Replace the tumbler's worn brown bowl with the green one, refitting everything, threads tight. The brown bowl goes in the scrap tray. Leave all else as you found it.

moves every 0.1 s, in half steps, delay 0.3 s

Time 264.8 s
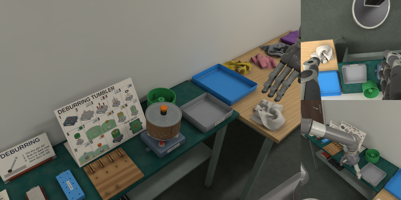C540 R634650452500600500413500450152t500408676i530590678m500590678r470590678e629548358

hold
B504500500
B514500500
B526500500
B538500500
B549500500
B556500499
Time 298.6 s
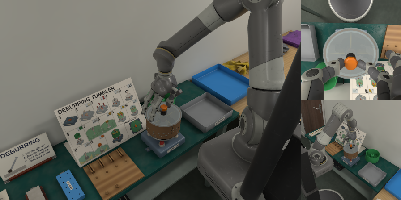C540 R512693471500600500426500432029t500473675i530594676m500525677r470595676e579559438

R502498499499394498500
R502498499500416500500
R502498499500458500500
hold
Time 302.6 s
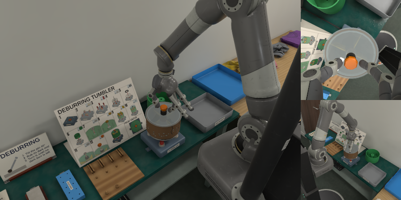C540 R512693471499600500587500451041t500467676i530623659m500531678r470625657e558553419

Rt500505500i500502498m500495500
hold
Rt500505500m500495500
Rt500501500m500495500
Rt500502499m500497499
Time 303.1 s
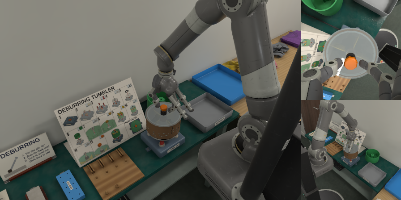C540 R512693471500600500586500449040t500467676i530623659m500530678r470625657e558553419

Rt500513496i500500499m500482494r500497502
Rt500522492i500496503m500468486r500494505
Rt500527489i500493505m500461481r500493506
R500500500500488500500i500494505m500462482r500492506
R500498500500446500500t500527490i500496503m500462482r500492506
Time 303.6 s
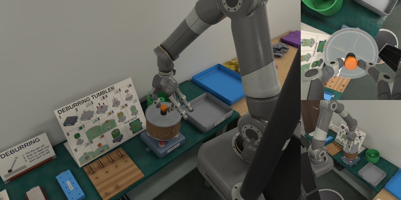C540 R512693471500600500586500450032t500471676i530621660m500526678r470624658e558553419

R500498500500408500500i500498501r500492506
R500498500500396500500t500526490i500498501r500492505e519500517
R503498501500394500500i500498501r500492505
R503498501500394500500i500495503r500493504
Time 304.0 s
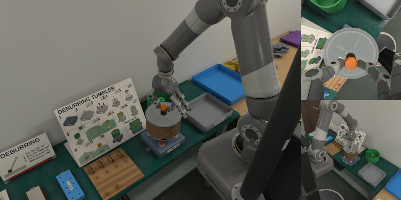C540 R512693471500600500594500467029t500472675i530611668m500525678r470614665e558553419

R501498502501394502500i500494503r500492504
R501498502501394502500
R501498502500394500500t500525490i500495502r500494503
R501498502500396500500i500494503r500494503
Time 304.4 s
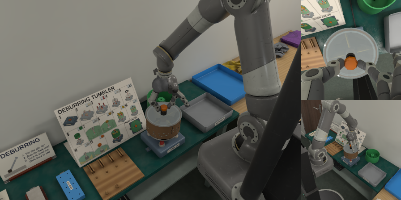C540 R512693471500600500589500546029t500473675i530607670m500525678r470605671e562553423

R501498502500396500500e522504517
R500498500500394500500i500494503r500497501
R500498500498394501500
R500498500498394501500
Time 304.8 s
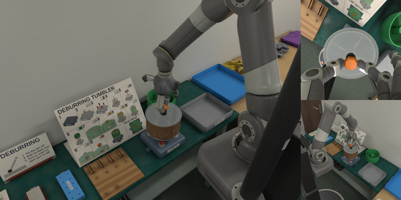C540 R512693471500600500527500596029t500473675i530600674m500525678r470597675e565554425

R500498500500394500500
R500498500500394500500
R500500500500394500500
R500500500500394500500e524508525
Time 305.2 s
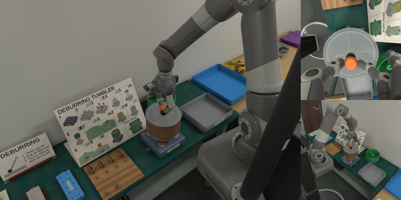C540 R512693471500600500447500585029t500473675i530595676m500525678r470594676e570555429

R500498500500394500500
R500498500500394500500
R499500498500394500500
R499500498499396498500
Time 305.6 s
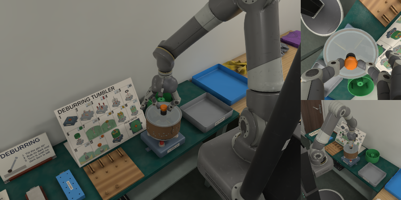C540 R512693471500600500402500519029t500473675i530594677m500525678r470594676e574556434

R502498499499396498500
R501500497500394500500e529516525
R501500497500394500500
R502498499500394500500
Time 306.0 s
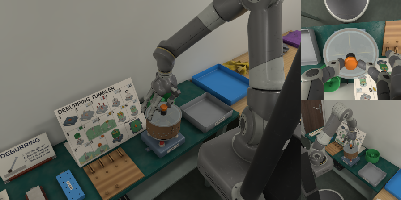C540 R512693471500600500420500441029t500473675i530594677m500525678r470594676e579559439

R502498499500408500500
R502500499500450500500
R502500499500486500500
hold
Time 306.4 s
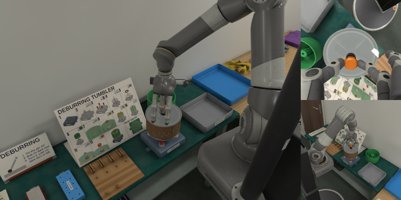C540 R512693471500600500489500401029t500473675i530594677m500525678r470594676e585562444

hold
R502498499500502500500t500517494m500474490
R502498499500504500500t500504499m500494498
R502500499500508500500t500499500m500501500
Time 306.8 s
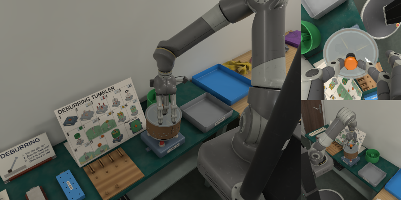C540 R512693471500600500512500401029t500473675i530594677m500525678r470594676e586563446

R502500499500520500500t500498500m500502500
R500500500500554500500t500497500m500503500
R499500498500586500500t500497500m500503500
R497498499500600500500t500497500
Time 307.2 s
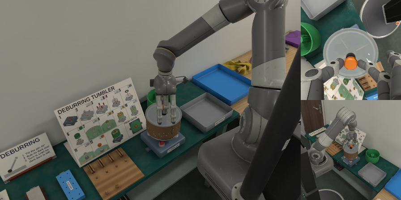C540 R512693471500600500507500400033t500471676i530594677m500527678r470594676e586563445

R500498500500604500500i500510495m500502500r500510495e479488480
R501500502500606500500i500517491r500519489
R501500502500606500500i500523486m500501500r500520488
R498500501500606500500i500519487m500501500r500519488
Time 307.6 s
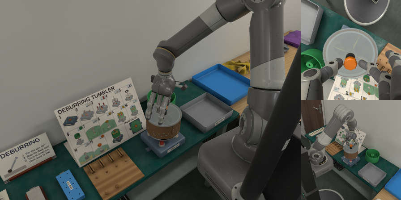C540 R512693470500600500444500417039t500467676i530595677m500530678r470595676e582560441

R497498499500608500500r500513491
R500498500500608500500i500507494r500508494
R501500502500608500500r500504497
R500500500500606500500
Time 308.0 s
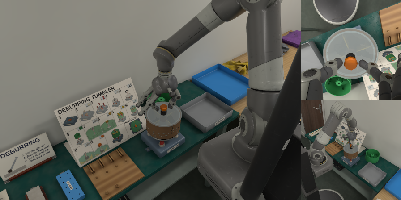C540 R512693471500600500401500486041t500467676i530619662m500531678r470618662e577557436

R500500500500604500500i500502498
R500500500500602500500r500501498e486496488
R501500502500602500500r500502498
R503500501500604500500r500503497
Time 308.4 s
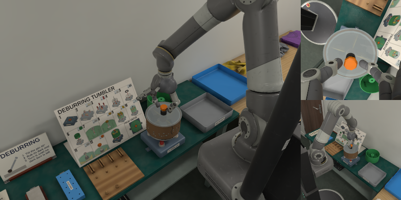C540 R512693471500600500423500564041t500467676i530623658m500531678r470623658e571555431

R502498499500604500500i500503497r500503497
R499498498500602500500r500504496
R500500500500602500500
R500500500500604500500
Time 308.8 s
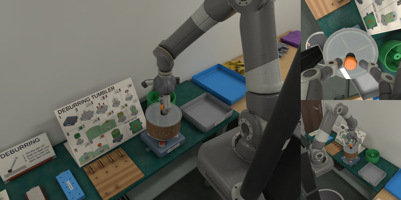C540 R512693471500600500493500600041t500467676i530622659m500531678r470622660e568554428

R500500500500602500500
R502500499502602499500
R502500499502604499500e489498490
R499500498500602500500
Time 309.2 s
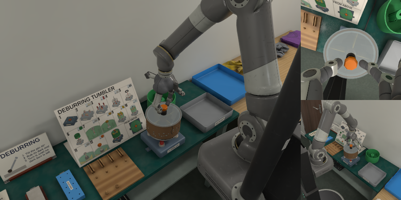C540 R512693471500600500567500574041t500467676i530622659m500531678r470621660e564554424

R500500500500602500500
R500500500500604500500
R499500498500602500500
R502500499500596500500
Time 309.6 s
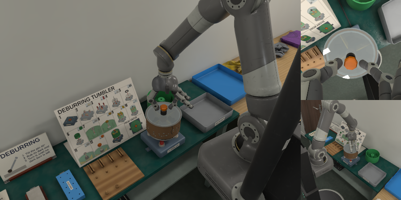C540 R512693471500600500600500503041t500467676i530622659m500531678r470621660e561553421

R500500500500558500500
R500500500500518500500
hold
hold
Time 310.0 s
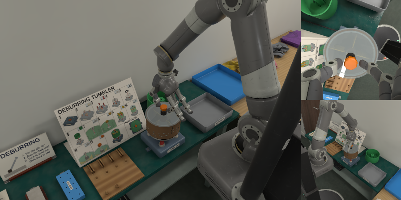C540 R512693471500600500576500435041t500467676i530622659m500531678r470621660e557553418

Rt500504500i500502498m500496500r500503497
Rt500505500m500495500
Rm500495500
Rt500505500i500503497m500495500
Rt500501500m500499500
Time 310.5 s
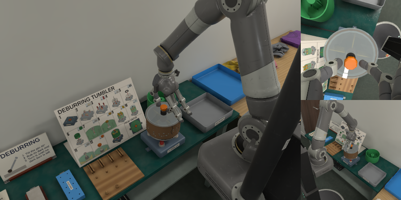C540 R512693471500600500574500433040t500467676i530622659m500531678r470621660e557553418

Rt500509497i500502498m500485495r500503498
Rt500519493i500498501m500471488r500499501
Rt500527489i500495504m500461481r500495504
R500500500500494500500i500493505r500492506
R500498500500458500500i500495504m500462482r500492506
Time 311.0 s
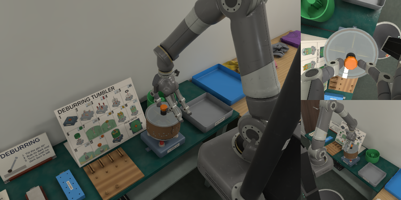C540 R512693471500600500574500433032t500471676i530621661m500526678r470621661e557553418

R502498499500420500500i500497502r500492506
R502498499500404500500i500499500r500492505
R500498500500400500500
R501498502500400500500e519502517
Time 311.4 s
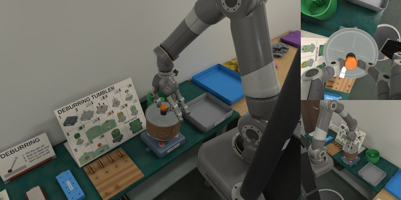C540 R512693471500600500583500444029t500472675i530609669m500525677r470614666e557553418

R503498501500402500500r500494503
R503498501500402500500i500505497r500493504
R500498500500400500500
R500498500500400500500r500495503
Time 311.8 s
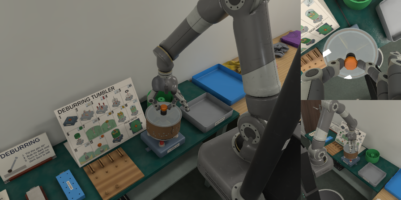C540 R512693471500600500599500517029t500472675i530603673m500524677r470606671e561553421

R501498502498400501500
R501498502498402501500
R500498500500402500500
R500498500500402500500e521504515
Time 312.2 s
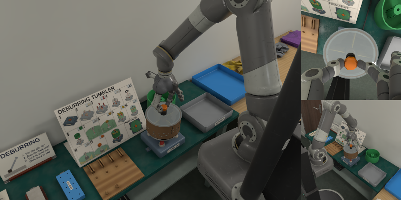C540 R512693471500600500559499581029t500472675i530607671m500524677r470599675e564554424

R500498500500402500500
R500498500498400501500
R500498500498400501500
R500498500500402500500
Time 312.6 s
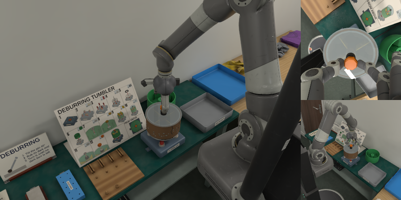C540 R512693471500600500486500599029t500472675i530608670m500524677r470597676e567554427

R500498500500402500500
R500498500500402500500
R500498500500402500500e523508523
R500498500500400500500
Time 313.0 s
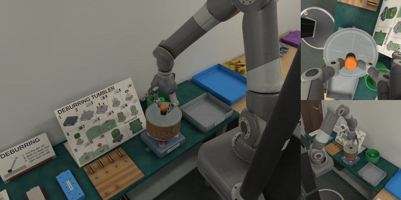C540 R512693471500600500421500561029t500472675i530608670m500524677r470597676e571555431

R500498500500400500500
R502498499500402500500
R502500499499402498500
R502498499499402498500
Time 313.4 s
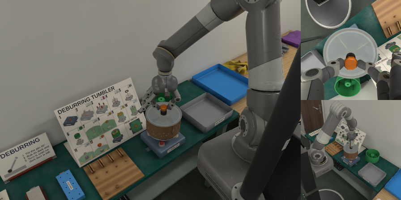C540 R512693471500600500401500488029t500472675i530608670m500524677r470597676e576557435

R502498499500402500500
R502498499500402500500e527516526
R502498499500408500500
R500496500500444500500
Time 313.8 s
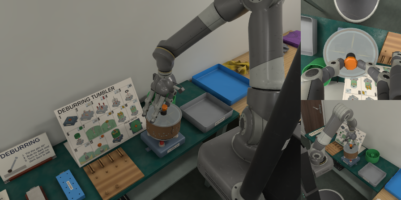C540 R512693471500600500437500422029t500473675i530608670m500525677r470597676e581559440

R500496500500482500500
hold
hold
hold
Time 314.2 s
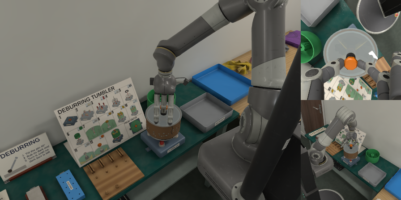C540 R512692471500600500495500400029t500473675i530608670m500525677r470597676e585562444

R497476495
R493458484500504500500
R474470453500516500500
R453496421500530500500
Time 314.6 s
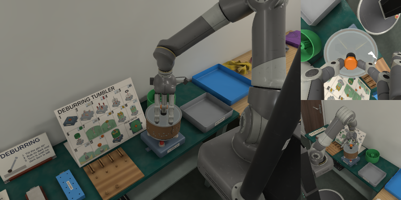C540 R512692471500600500496500400029t500473675i530608670m500525677r470597676e586562444

R442520411499544498500
R446534413500556500500
R454540423500562500500
R460542433498566501500
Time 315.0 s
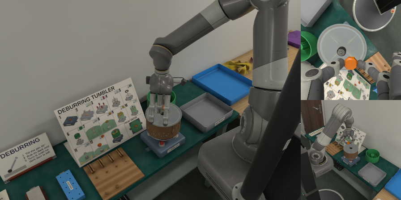C540 R506687461500600500483500401029t500473675i530608670m500525677r470597676e582558437

R463542438499568503500
R466546443501568502500
R470548446500568500500
R469550448498568501500
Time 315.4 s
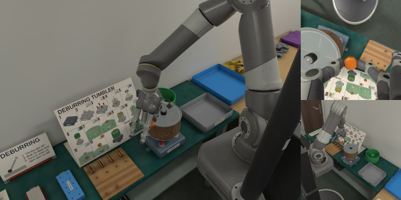C540 R495695443500600500440500420029t500473675i530608670m500525677r470597676e567558435

R469556451499568503500e433524493
R472564454501568502500e427530490
R473570455501566502500
R476580460501562502500
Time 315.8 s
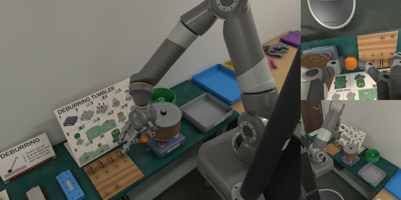C540 R488706431501600500408501461029t500473675i530608670m500525677r470597676e552562433

R482588469501558502500
R490574483501544502500
R496550493501528502500
R499524498501514502500
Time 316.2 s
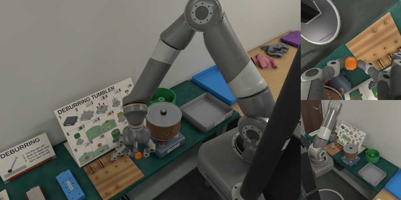C540 R482723421501600500401500511029t500473675i530608670m500525677r470597676e534570430

hold
hold
hold
R503500501
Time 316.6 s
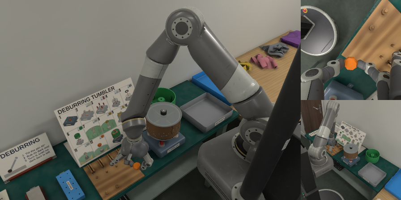C540 R481735418500600501406500535029t500473675i530608670m500525677r470597676e523577426

R500506500498500501500
R495518496
R495530496499500503500
R498542497
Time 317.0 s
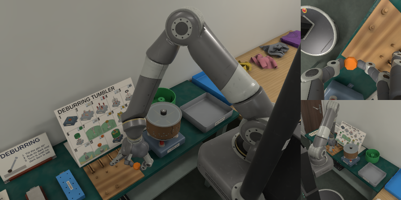C540 R481735418500600501406500535029t500473675i530608670m500525677r470597676e523576426

R501544497
R500534500
R498520501
hold
